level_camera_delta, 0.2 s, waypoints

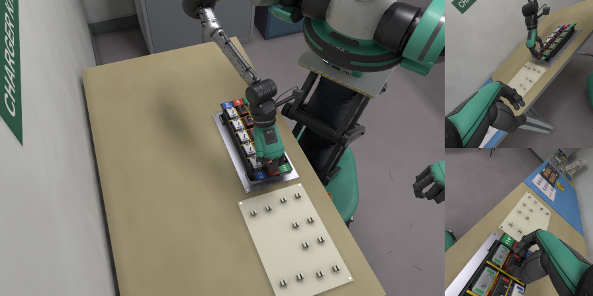R 137 878 611, -6 98 17, 33 18 -93, 24, tips 15 25 125, 23 65 125, 6 65 126, -10 43 55, -22 42 50. L 474 746 429, -5 100 0, 100 5 3, 13, tips 15 -33 124, 24 -61 126, 6 -61 125, -10 -41 66, -22 -39 60. Base. Camera 1751, 0 80 59, 100 0 0

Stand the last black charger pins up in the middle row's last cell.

R500501501500500500502t500500500i500502500m500501500r500499500l501500500 L500500500500500500501m500500500r500500499l500500500 B500500500
